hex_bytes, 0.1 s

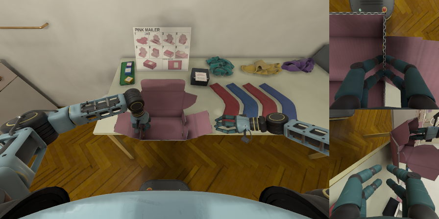R 276 539 287, -79 55 27, -53 -83 17, 9, tips 19 -13 131, 19 13 131, -19 12 131, -19 -13 131. L -117 567 294, 0 100 1, -100 0 2, 0, tips 18 7 130, 19 -7 130, -19 -6 130, -19 8 130. Base. Head 0 54. Camera 1389, 0 81 58, 100 0 0

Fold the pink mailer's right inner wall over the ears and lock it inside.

81C7DA8707A87F9802EA7800800800800800800800800800800800800800800800800800800FFF800800800800800800800800800800800800800800800800800
